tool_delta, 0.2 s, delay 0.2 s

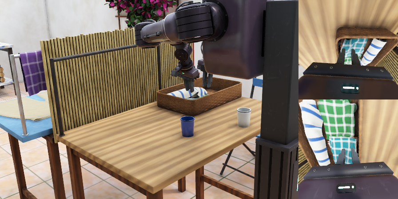R 273 456 1697, -8 99 12, 67 14 -73, 18. L 175 452 1608, 16 93 33, -67 -14 73, 18. Camera 583, -2 29 96, 100 5 0

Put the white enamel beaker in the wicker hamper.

R489509489494504503510 L521500477501501500506
